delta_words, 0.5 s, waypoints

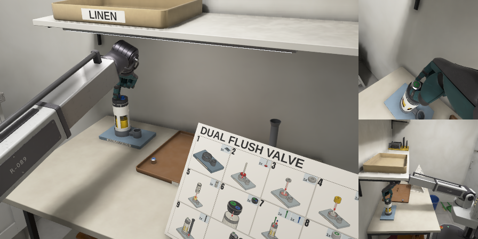R -238 479 1194, -31 95 5, 14 0 99, 7, tips 16 27 122, 16 65 122, 7 33 70, -8 29 65, -17 31 57. Base. Camera 661, -1 44 90, 100 1 0

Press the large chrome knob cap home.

R left 3 up 17 near 18 open 6t500495500i500505500m500500504r500500502l500500503 B500500500
